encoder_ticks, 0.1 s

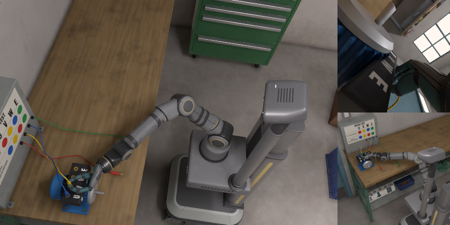R joints 12 46 67 78 -42 -10 -90, 614 383 167, 96 28 3, -28 96 2, 7, tips 12 28 104, 20 48 105, 5 48 105. Torso joints 347. Base. Camera 318 751 1285, -1 -55 -84, -99 -12 9
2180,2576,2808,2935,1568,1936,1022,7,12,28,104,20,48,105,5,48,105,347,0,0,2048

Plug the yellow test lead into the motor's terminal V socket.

2180,2578,2808,2934,1566,1937,1022,0,16,44,98,19,41,102,5,41,102,347,0,0,2048
